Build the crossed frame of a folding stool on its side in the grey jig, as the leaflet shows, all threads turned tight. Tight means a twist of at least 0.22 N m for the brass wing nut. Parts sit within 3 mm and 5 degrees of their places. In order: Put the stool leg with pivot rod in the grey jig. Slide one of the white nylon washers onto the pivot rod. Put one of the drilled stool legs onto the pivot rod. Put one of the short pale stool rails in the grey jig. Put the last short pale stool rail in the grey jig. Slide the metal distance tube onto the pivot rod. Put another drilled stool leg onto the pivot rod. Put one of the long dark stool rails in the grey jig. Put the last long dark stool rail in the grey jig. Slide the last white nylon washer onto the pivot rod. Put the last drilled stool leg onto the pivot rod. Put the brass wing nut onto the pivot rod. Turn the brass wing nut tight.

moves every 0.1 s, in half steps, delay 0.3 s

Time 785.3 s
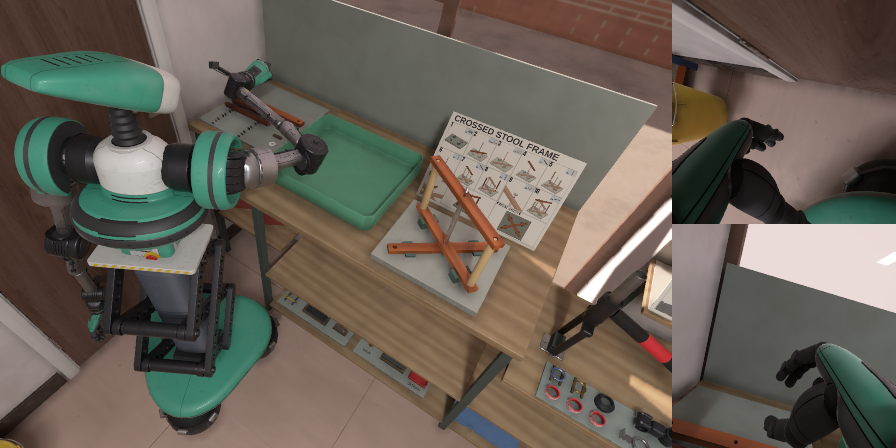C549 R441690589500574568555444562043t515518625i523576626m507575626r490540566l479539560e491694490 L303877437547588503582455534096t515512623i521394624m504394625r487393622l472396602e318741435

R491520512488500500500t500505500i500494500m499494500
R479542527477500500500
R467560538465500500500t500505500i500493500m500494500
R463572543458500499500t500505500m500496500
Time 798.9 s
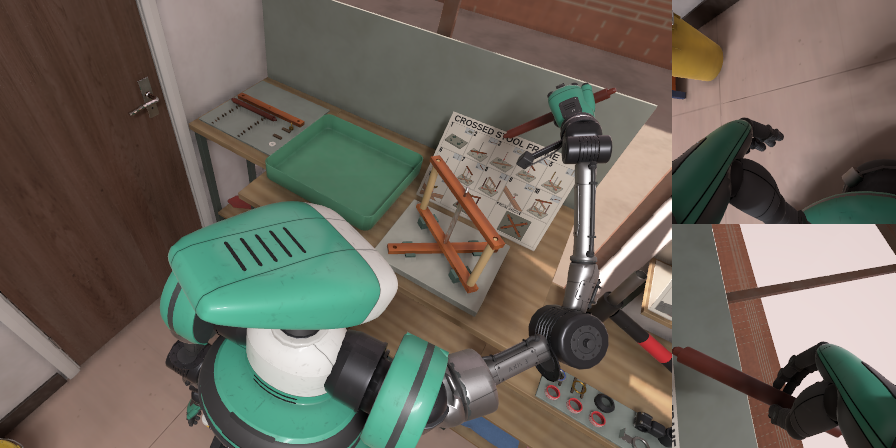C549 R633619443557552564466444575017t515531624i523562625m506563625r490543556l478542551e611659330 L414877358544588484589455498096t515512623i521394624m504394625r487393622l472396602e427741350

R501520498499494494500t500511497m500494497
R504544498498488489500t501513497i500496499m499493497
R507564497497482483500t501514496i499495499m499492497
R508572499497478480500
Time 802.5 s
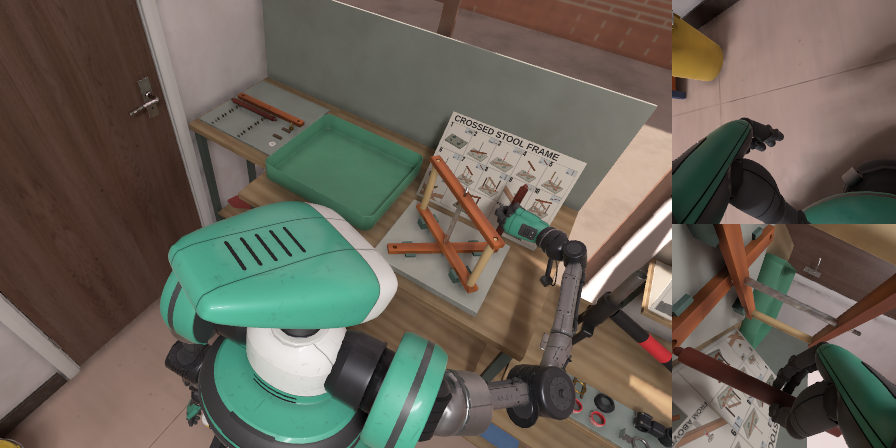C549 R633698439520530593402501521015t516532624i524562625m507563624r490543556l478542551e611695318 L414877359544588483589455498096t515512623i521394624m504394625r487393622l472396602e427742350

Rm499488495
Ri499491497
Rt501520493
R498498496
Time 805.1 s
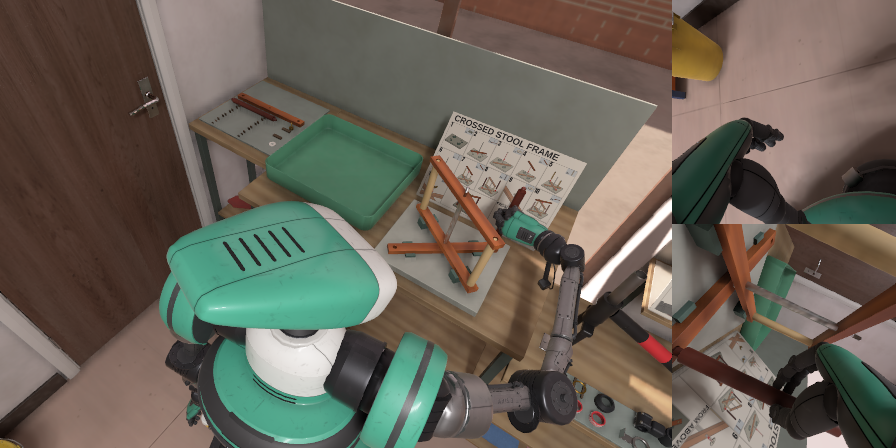C549 R632699437520529593402501521015t515532624i524562625m506563625r490543556l478542551e611695316 L414877358544588484589455498096t515512623i521394624m504394625r487393622l472396602e427741350

hold
R500494500
R500490500
R500490500
R499494502
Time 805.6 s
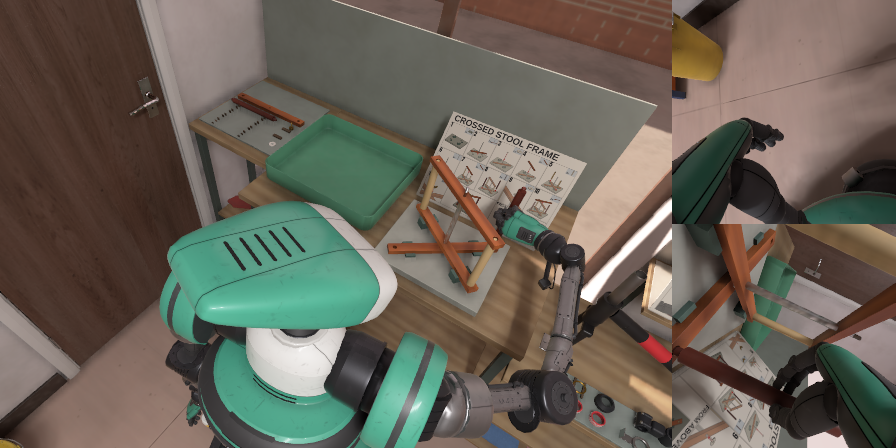C549 R632699437520529593402501521015t515532624i524562625m506562625r490543556l478542551e612695316 L414877359544588484589455498096t515512623i521394624m504394625r487393622l472396602e427741350

R499498502
hold
hold
hold
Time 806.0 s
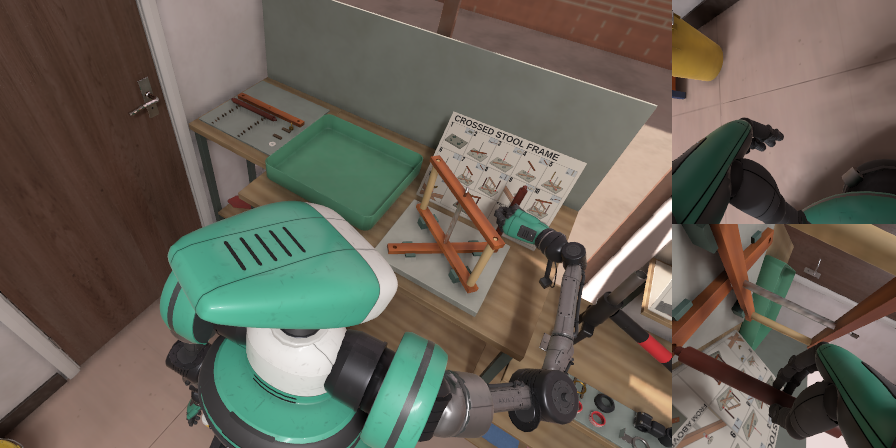C549 R632698438520530593402501521015t515532624i524562625m506562625r490543556l478542551e612694316 L414877359544588484589455498096t515512623i521394624m504394625r487393622l472396602e427741350

R500502500
R501504498
R501504498
R501504498
R500504500
R500504500
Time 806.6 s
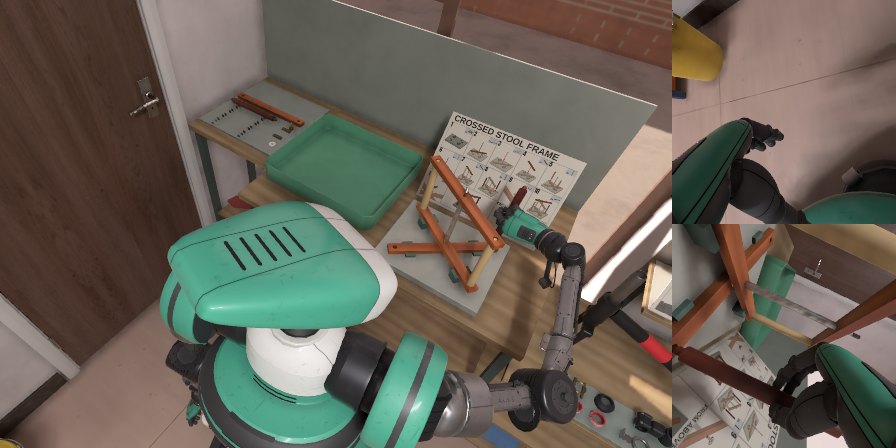C549 R632698438520530593402501521015t515532624i524562625m506562625r490543556l478542551e612695316 L414877359544588484589455498096t515512623i521394624m504394625r487393622l472396602e427741350

R500504500
R500506500
R500508500
R500508500
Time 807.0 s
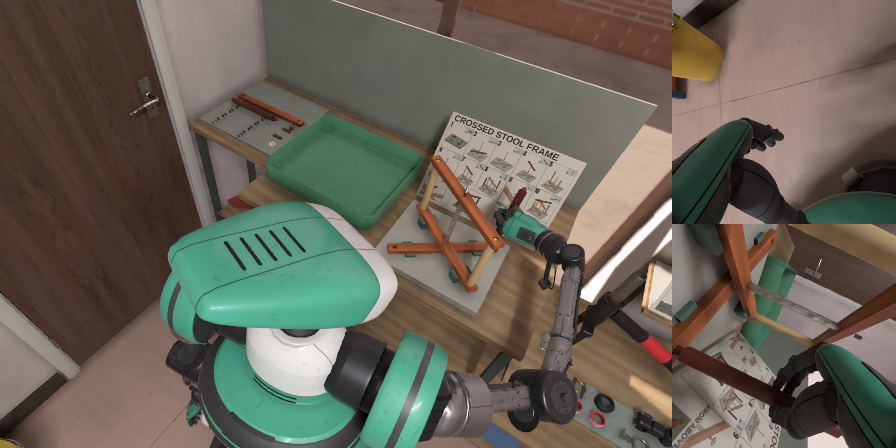C549 R632699438520530593402501521015t515532624i524562625m506562625r490543556l478542551e611695316 L414877359544588484589455498096t515512623i521394624m504394625r487393622l472396602e427741350

R500508500
R500508500
R500506500
hold
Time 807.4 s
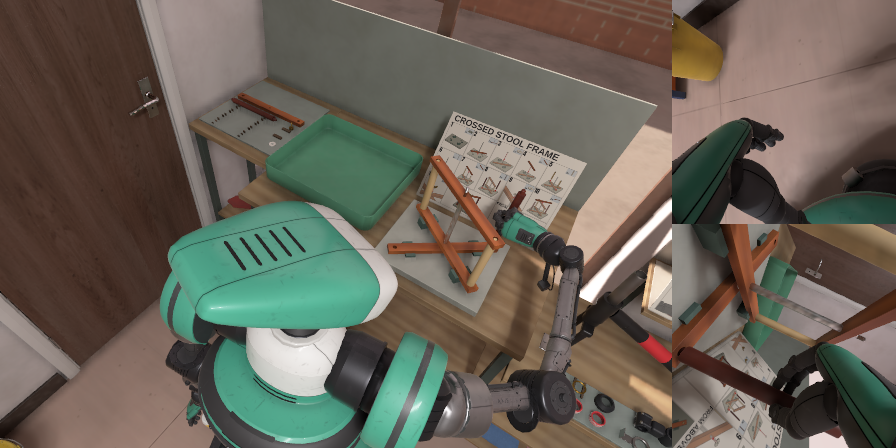C549 R632701438520530593402501521015t515532624i524562625m506562625r490543556l478542551e611696316 L414877359544588484589455498096t515512623i521394624m504394625r487393622l472396602e427741350

hold
R497500500498500499500
R498498503497498498500
R498498503
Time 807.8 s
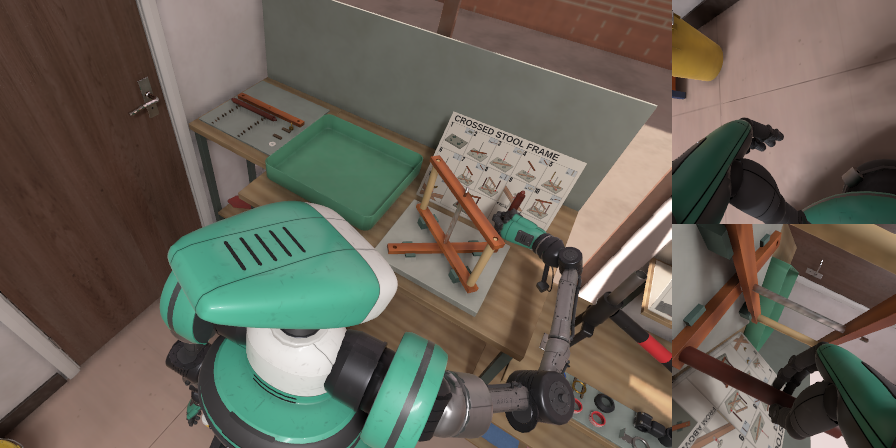C549 R632702438520529593402501521015t515532624i524562625m506562625r490543556l478542551e611696316 L414877359544588484589455498096t515512623i521394624m504394625r487393622l472396602e427741350

R498498503498500499500
R498498503497500498500
R498498503
R498498503498500499500
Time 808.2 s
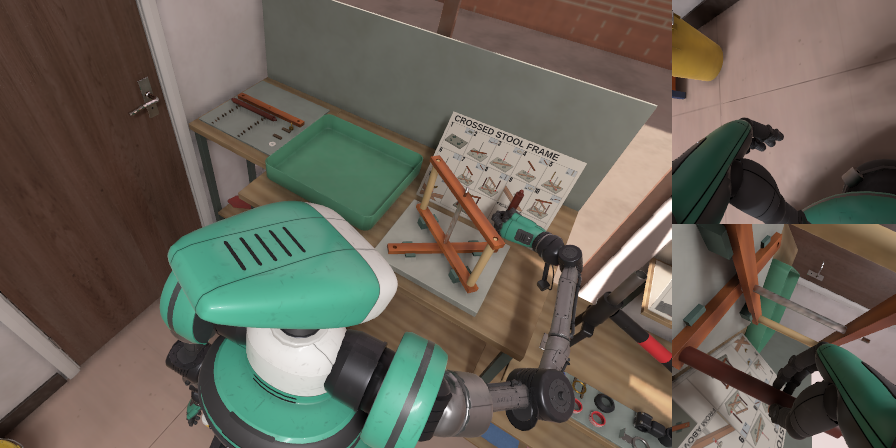C549 R632702438520531593402502520015t515532624i524562625m506562625r490543556l478542551e611696317 L414877359544588483589455498096t515512623i521394624m504394625r487393622l472396602e427741350

R498498503497500498500
R498498503
R498498503498498499500
hold
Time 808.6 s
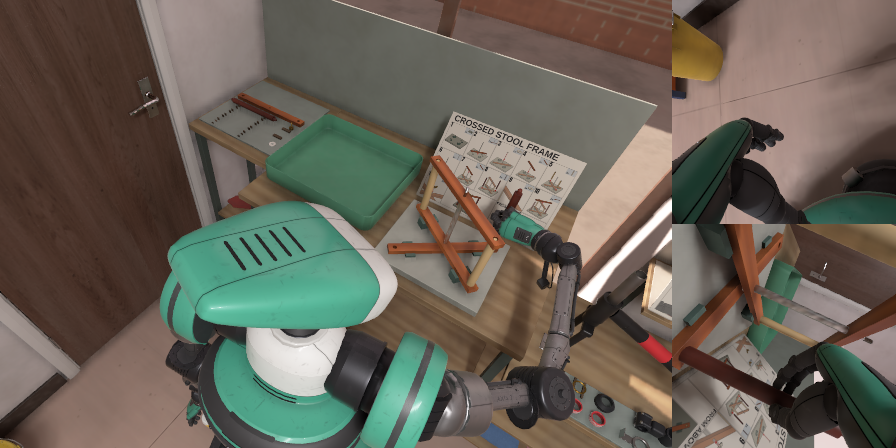C549 R631702439520532592402504520015t515532624i524562625m506562625r490543556l478542551e611695317 L414877359544588483589455498096t515512623i521394624m504394625r487393622l472396602e427741350

hold
hold
Rt501511497i499495499m500493497
Rt499500500i500499500m500499500
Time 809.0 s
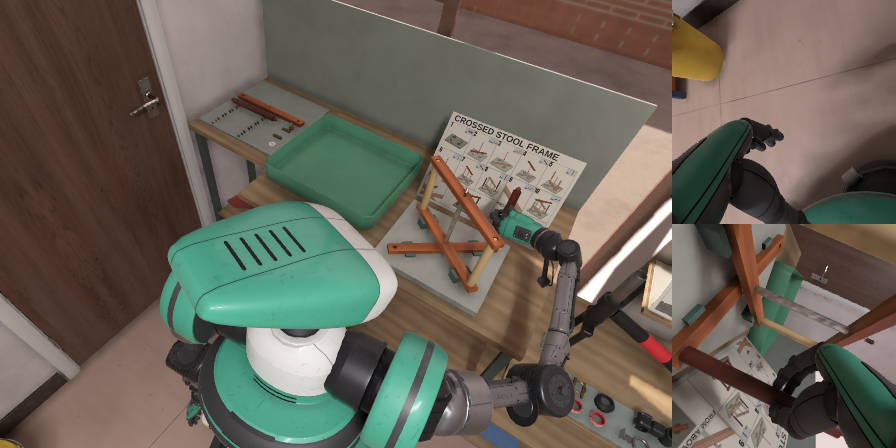C549 R631702440520533592402505519015t515532624i524562625m506562625r490543556l478542551e611695318 L414877359544588483589455498096t515512623i521394624m504394625r487393622l472396602e427741350

Rt500499500i500501500m500501500
Rt500499500i500502500m500502500
Rt500499500i500503500m500503500
Rt500498500i500503500m500503500
Rt500492500i500508500m500508500r500498503l501498502
Rm500506500r500497504l500499503
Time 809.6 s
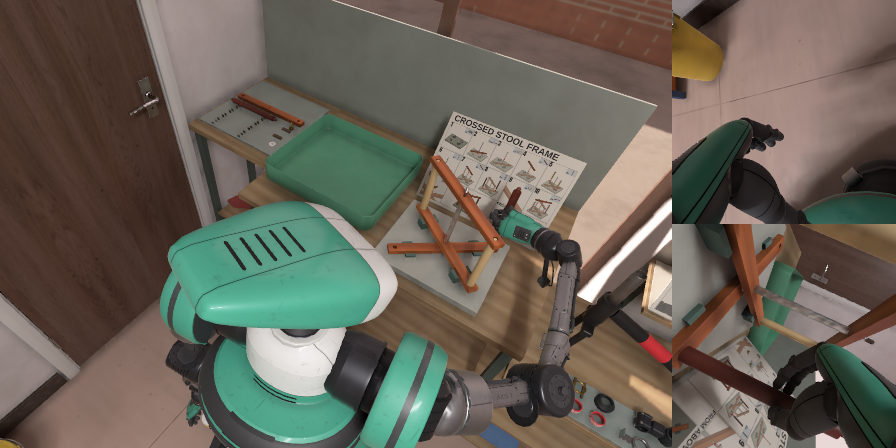C549 R631702440520533592402505519019t515529625i524563625m506564625r490543556l478542551e611695318 L414877359544588484589455498096t515512623i521394624m504394625r487393622l472396602e427741350

Rr500498507l501498505
Rl500500504
Rm500501500r500499503
Rr500500502l500500502
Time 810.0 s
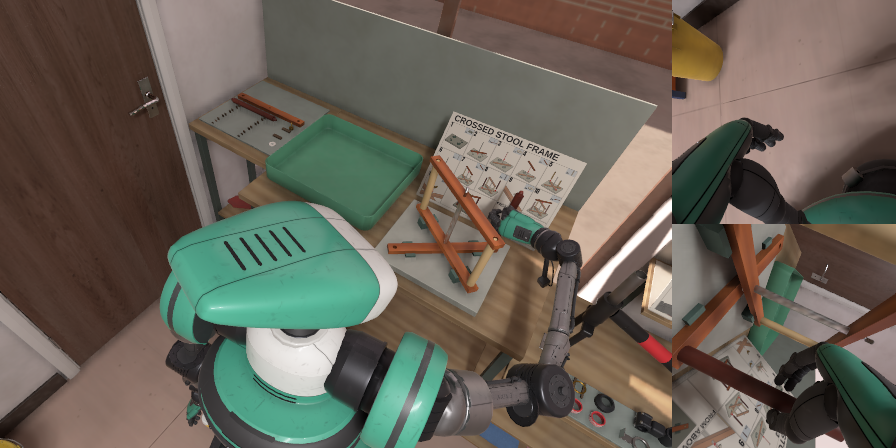C549 R631702439520533592402505519032t515523625i524570625m506571625r490541558l478540553e611695318 L414877359544588484589455498096t515512623i521394624m504394625r487393622l472396602e427741350

R496500488r500500502
R493500465r500500502
R491496444r500500502l500500501
R485488431500500500500e511484419
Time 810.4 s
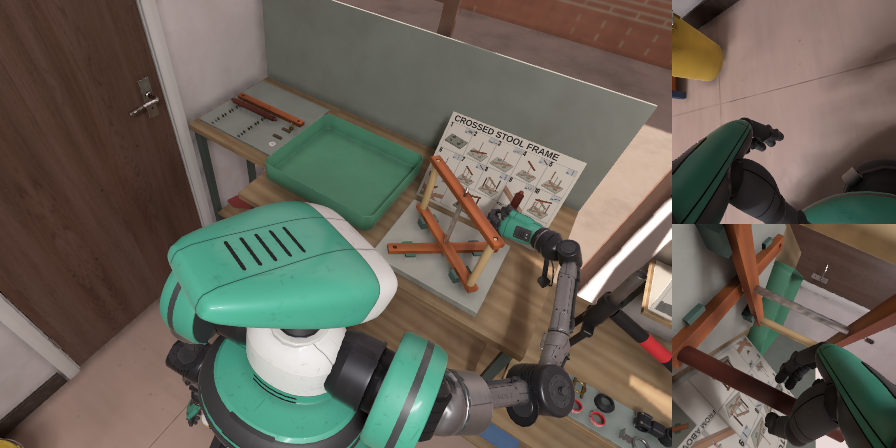C549 R631702439520533592402505519036t515521625i524572625m506572625r490540563l478540557e611695318 L414877359544588484589455498096t515512623i521394624m504394625r487393622l472396602e427741350

R483462444497508508500
R486422475495520521500l501499501
R490390507493530534500
R491376530491536540500
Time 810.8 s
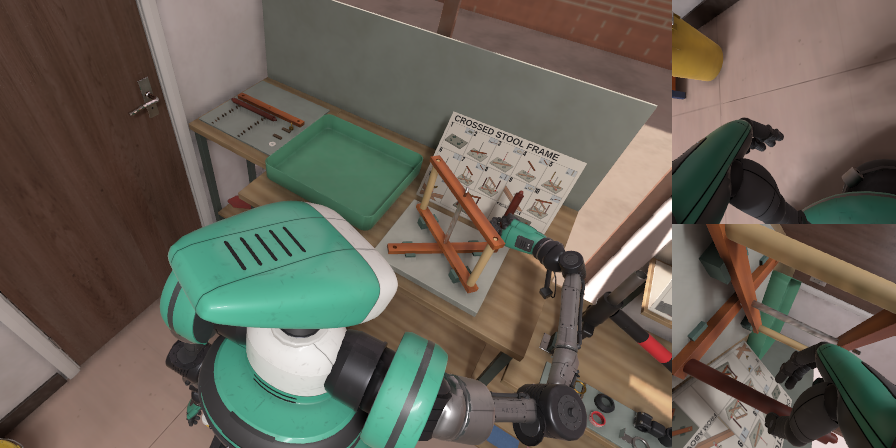C549 R629702431520533592402505519036t515521625i524572625m506572625r490540566l478540558e613694306 L414877359544588484589455498096t515512623i521394624m504394625r487393622l472396602e427741350

R493370541490538542500
R494368543492540543500e507446559
R495372541492540543500e503436561
R494376540491536540500e495440573
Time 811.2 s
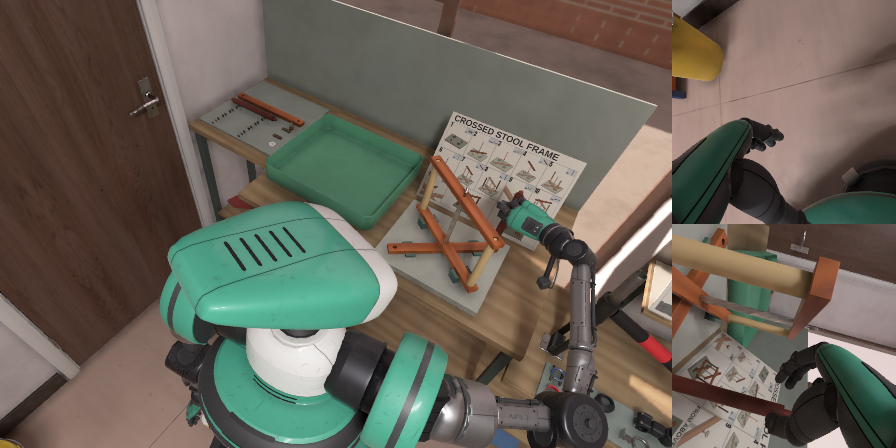C549 R627681428530544585409487539036t515521625i524572625m506572625r490540566l479539559e615685303 L414877358544588484589455498096t515512623i521394624m504394625r487393622l472396602e427741350

R495390535492532536500e490440569
R497406532492530531500e485442563
R499426526494526523500
R498442520494518518500
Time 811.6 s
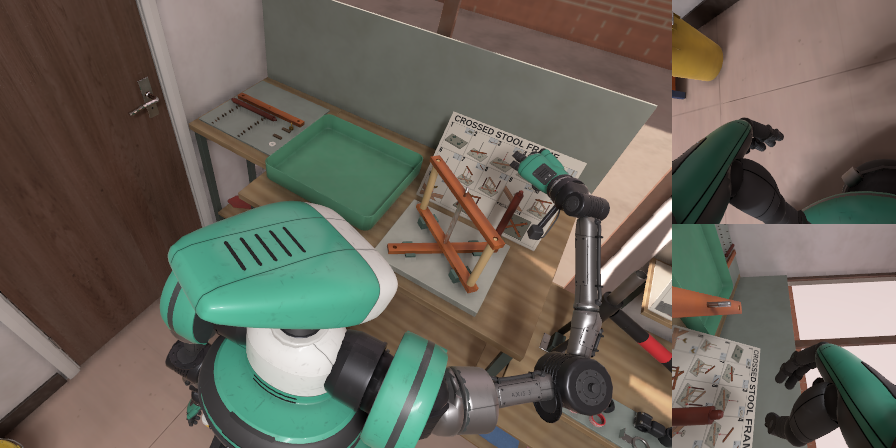C549 R627655437537560571431466564036t515521625i524572625m506572625r490540566l479539559e615673317 L414877358544588484589455498096t515512623i521394624m504394625r487393622l472396602e427741350

R499464512496512512500
R499484504
hold
hold
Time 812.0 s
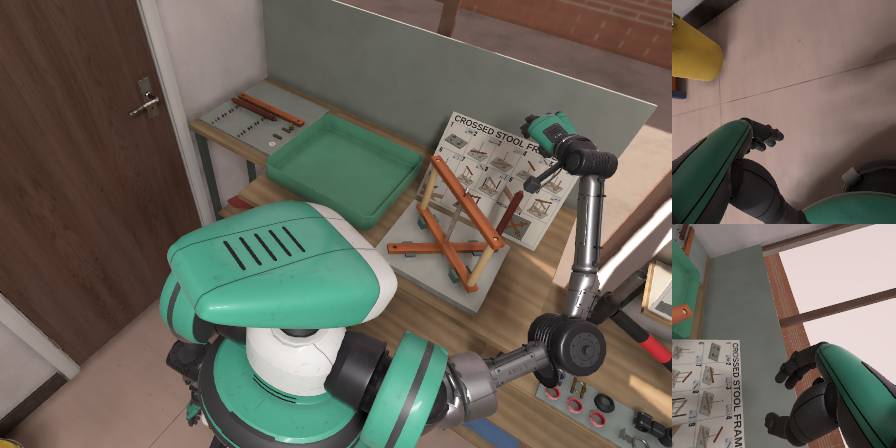C549 R626639442537571561451459577036t515521625i524572625m506573625r490540566l479539559e612662329 L414877358544588483589455498096t515512623i521394624m504394625r487393622l472396602e427741351

hold
hold
B502502502
B506506506
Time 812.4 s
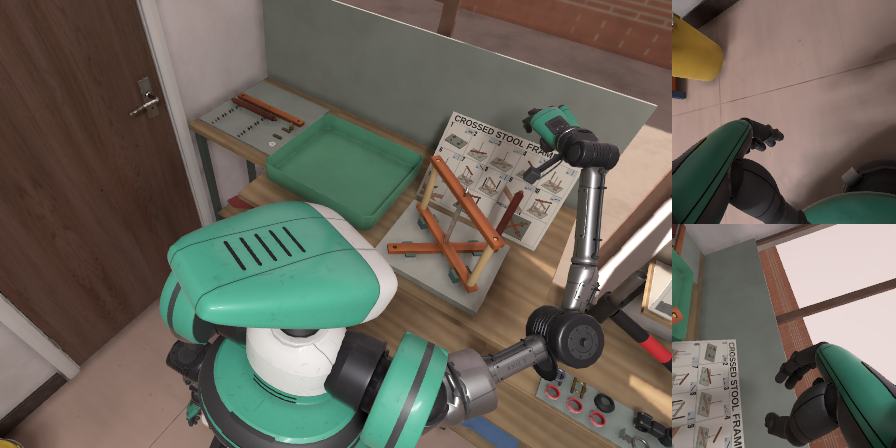C549 R626637443537572559454458579036t515521625i524572625m506573625r490540566l479539559e611661330 L414877359544588484589455498096t515512623i521394624m504394625r487393622l472396602e427741351

B511511510
B516516514
B520520518
B524524521
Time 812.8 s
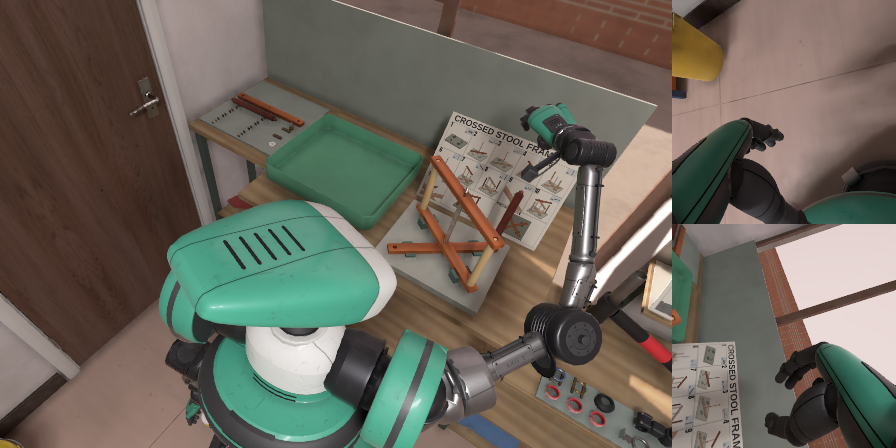C549 R624637446536571560453458578036t515521625i524572625m506573625r490540566l479539559e611661333 L413877360544588484589455499096t515512623i521394624m504394625r487393622l472396602e427741352

B527528525
R499498502 B531532529
B534535532
B537538534
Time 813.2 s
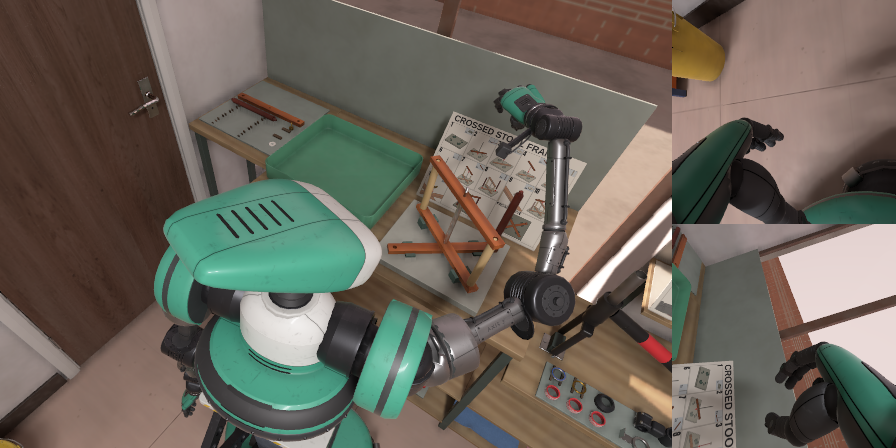C549 R613637466533572562449458575036t515521625i524572625m506573625r490540566l479539559e606661350 L407877368545588487589455504096t515512623i521394624m504394625r487393622l472396602e422741360

B539541536
B542543539
B543545540
B544547541
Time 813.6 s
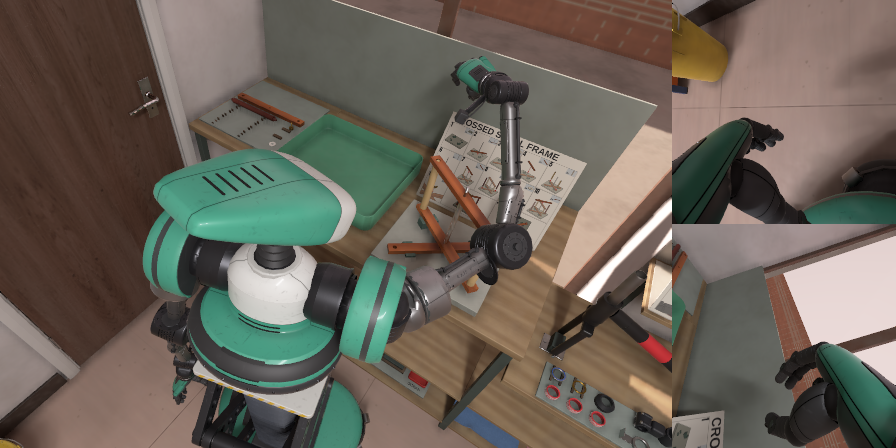C549 R591637498526572565442458570036t515521625i524572625m506573625r490540566l479539559e596661380 L396877380546588491588455513096t515512623i521394624m504394625r487393622l472396602e411741373

B545548542
B546548543
B546547543
B545547542
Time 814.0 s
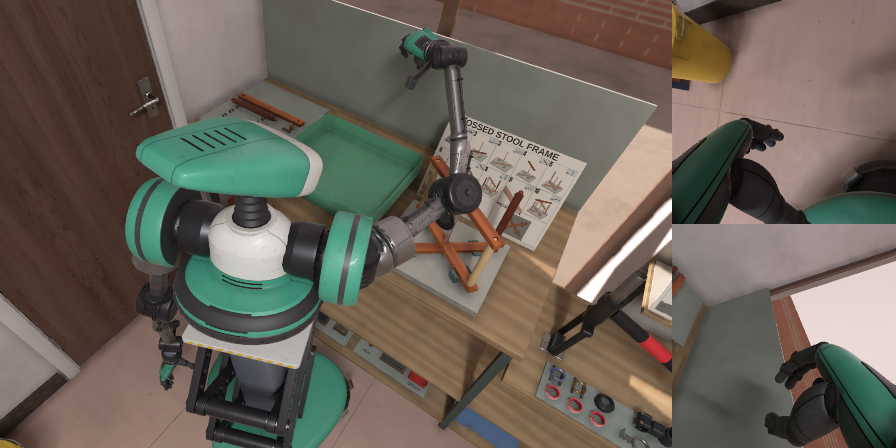C549 R564637530520572567435458564036t515521625i524572625m506573625r490540566l479539559e579661417 L382877392547588496587455522096t515512623i521394624m504394625r487393622l472396602e397741388

B544546541
B542545539
B540542538
B538540536
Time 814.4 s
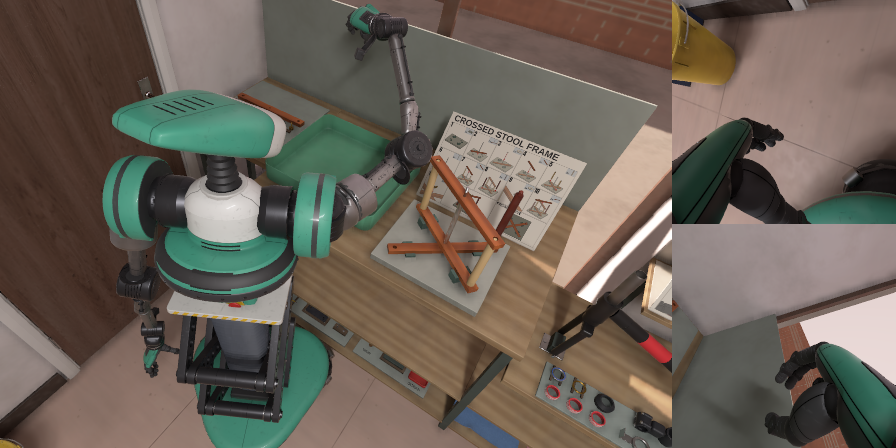C549 R522637568510572569427458554036t515521625i524572625m506573625r490540566l479539559e556661455 L362877406547588502583455534096t515512623i521394624m504394625r487393622l472396602e379741402

B536537533
B533534530
B530530527
B526527524
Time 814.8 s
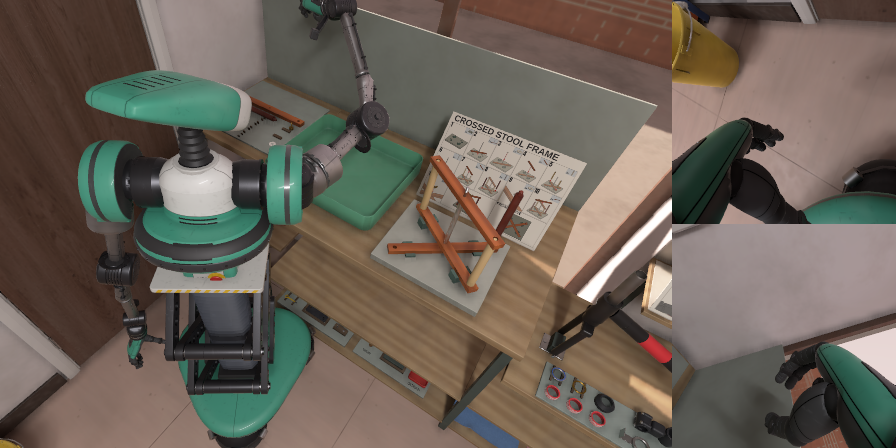C549 R486637594502572570421458545036t515521625i524572625m506573625r490540566l479539559e532661485 L345877414546588508578455543096t515512623i521394624m504394625r487393622l472396602e362741413

B522522521
B518518517
B514513512
B509509508
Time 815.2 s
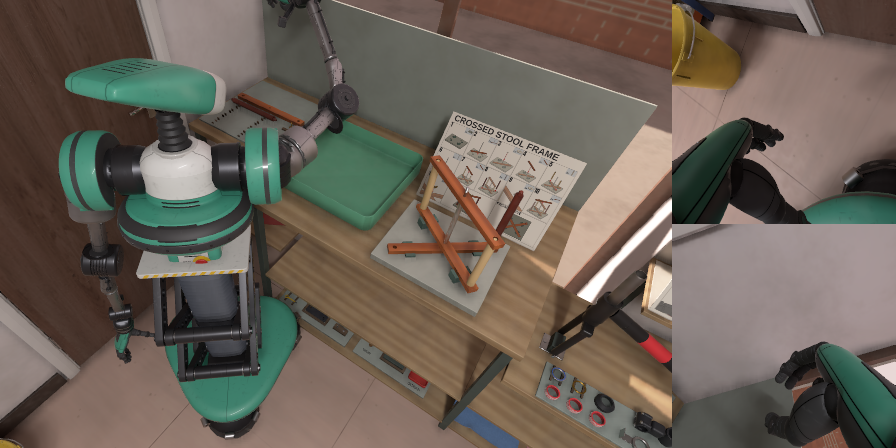C549 R459637609497572570418459539036t515521625i524572625m506573625r490540566l479539559e512661506 L332878419546588511575455549096t515512623i521394624m504394625r487393622l472396602e348741420

B505504504
hold
hold
hold
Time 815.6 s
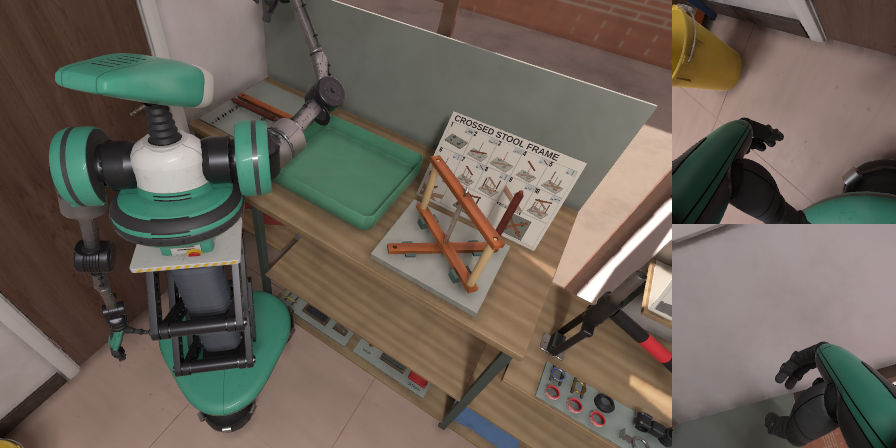C549 R447637615495572569417459536036t515521625i524572625m506573625r490540566l479539559e502661515 L327878421545588513573455551096t515512623i521394624m504394625r487393622l472396602e342741423

hold
hold
hold
hold
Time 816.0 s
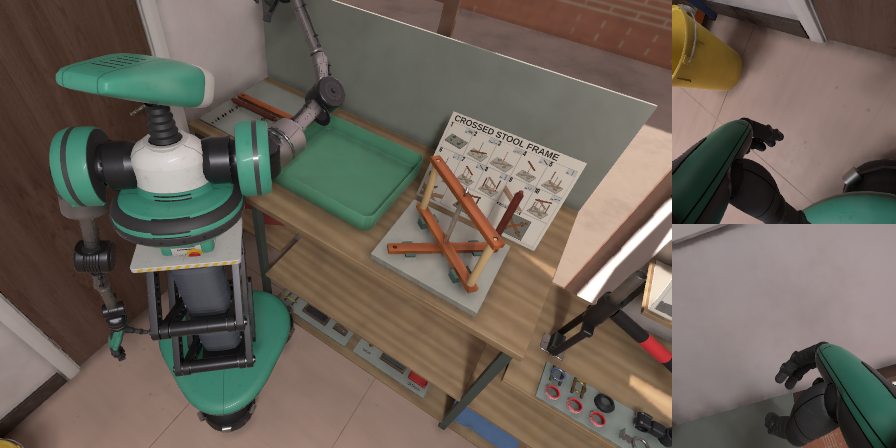C549 R447637615494572570417458536036t515521625i524572625m506573625r490540566l479539559e502661516 L327877421545588513573455551096t515512623i521394624m504394625r487393622l472396602e342741423

R496518499497510505500t500505500i500496500m500496500
R489540499493520511500t500505499i500498500m500498500
R485560499490530514500t501515496i499493498m500493498r500500498l500500498
R483568499487536517500t500501500i500499500m500499500r499500500l500500501
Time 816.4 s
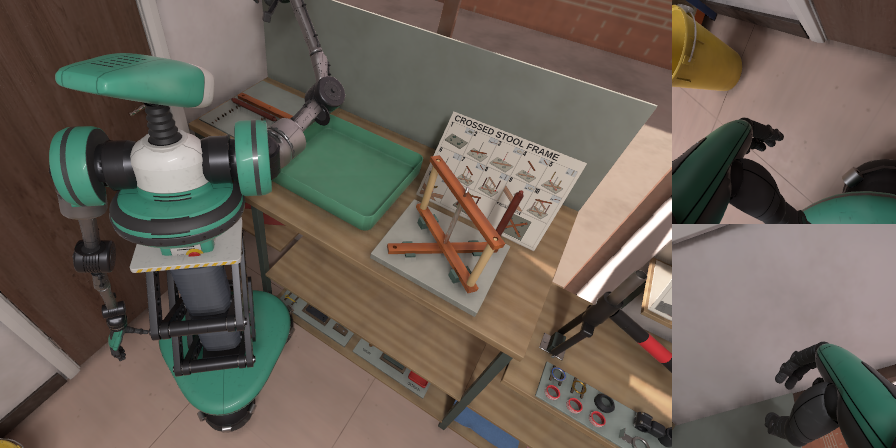C549 R447637615495572570417458537036t515521625i524572625m506572625r490540566l479539559e502661516 L327877421545588513573455551096t515512623i521394624m504394625r487393622l472396602e342741423

R480582498486542521500t500508498i500495499m500496499r500500499l500500499
R478590499485548524500t499494502i501501501m500501501r500500501l500500501
R476596497483550525500
R476596497481550525500
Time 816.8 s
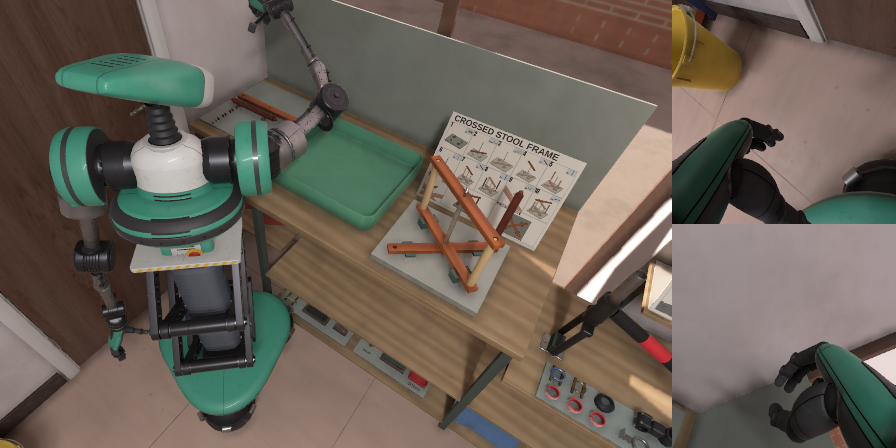C549 R444650614502577564434453558022t516530623i523567625m506568624r490540565l479539559e505666514 L327877421545588513573455551096t515512623i521394624m504394625r487393622l472396602e342741423

R477598499481552525500i500501500e472526518
R477598499483552525500e463524523
R477598499483552525500
R478598499481552525500
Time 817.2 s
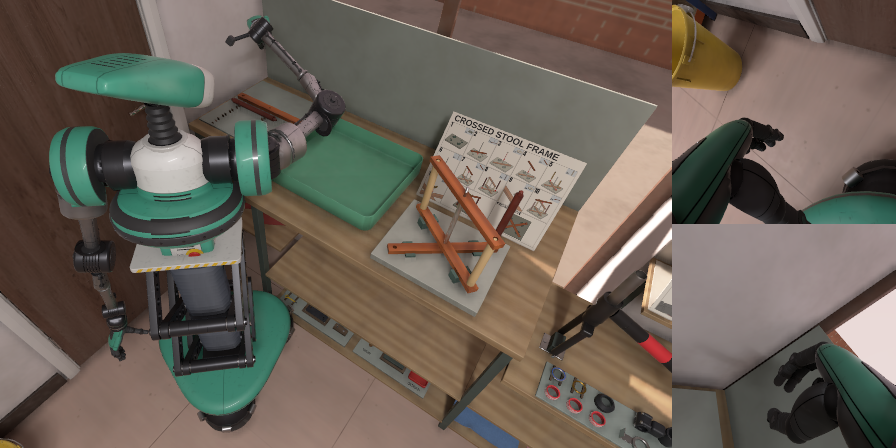C549 R440671613508585552469453583027t515526624i524567625m506568625r490540566l479539559e503672515 L327877421545588513573455551096t515512623i521394624m504394625r487393622l472396602e342741423

R481598500483552525500
R485600499483552525500
R489600499482550523500e448530515
R492596501484544520500e453526511
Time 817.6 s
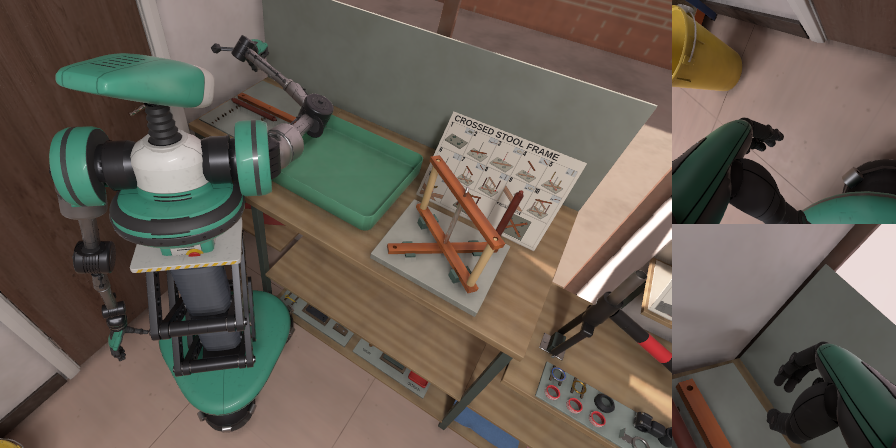C549 R436692613508593537511463592027t515526624i524568625m506568625r490540566l479539559e495679520 L327877421545588513573455551096t515512623i521394624m504394625r487393622l472396602e342741422

R496590501489534516500
R498582501492526513500
R500564500
R500548500498504501500
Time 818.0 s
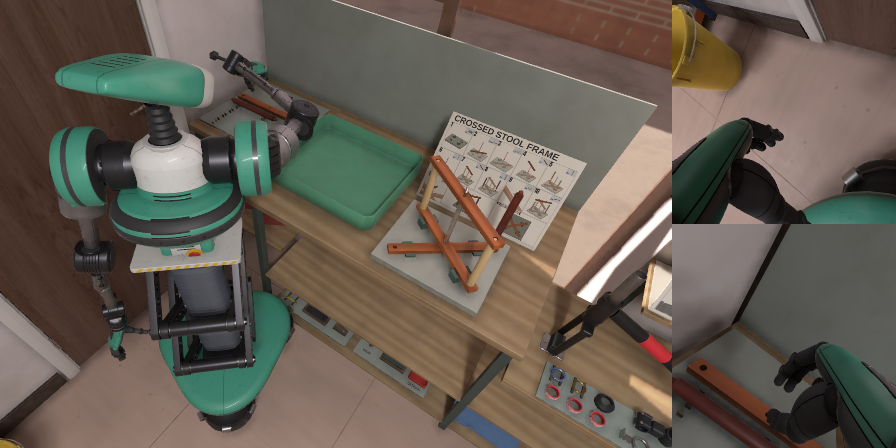C549 R433711612504597524544476587027t515526624i524568625m506568625r490540566l479539559e484686523 L327877422545588513573455551096t515512623i521394624m504394625r487393622l472396602e342741423

R500526500
R500508500500500500500
hold
hold
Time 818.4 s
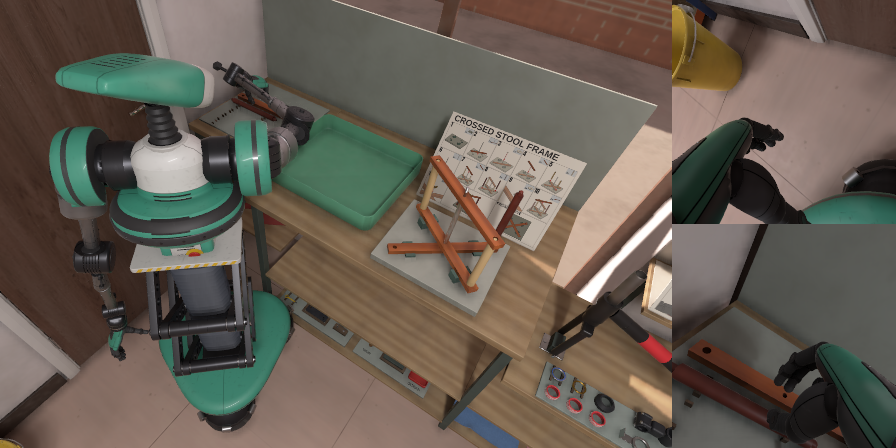C549 R433727612501598520555483582027t515526624i524568625m506568625r490540566l479539559e480691523 L327877421545588513573455551096t515512623i521394624m504394625r487393622l472396602e342741422

R501518497
R503536497
R504540499
R502534499
R499528498
